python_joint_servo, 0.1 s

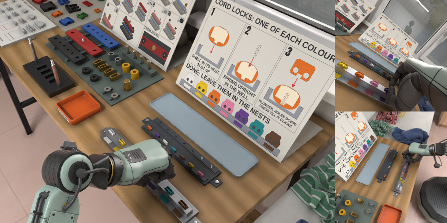R joints -14 -6 125 -34 -75 37, 560 8 43, 27 -14 -95, 84 -44 31, 0, tips 22 47 128, 26 64 131, 8 52 82, -13 50 74. Torso joints 585. Base. Camera 162 -255 713, 62 36 -70, 49 -87 -1
arm.servo_j([-0.249, -0.100, 2.177, -0.601, -1.314, 0.649])
arm.gripper.move(0.000)
arm.move_thumb(0.022, 0.047, 0.128)
arm.move_index(0.026, 0.064, 0.131)
arm.move_middle(0.008, 0.052, 0.082)
arm.move_ring(-0.013, 0.050, 0.074)
torso.move(0.585)
base.move(0.000, 0.000, 0.000)

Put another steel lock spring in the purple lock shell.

arm.servo_j([-0.250, -0.100, 2.179, -0.598, -1.321, 0.647])
arm.move_thumb(0.022, 0.049, 0.128)
arm.move_index(0.026, 0.061, 0.130)
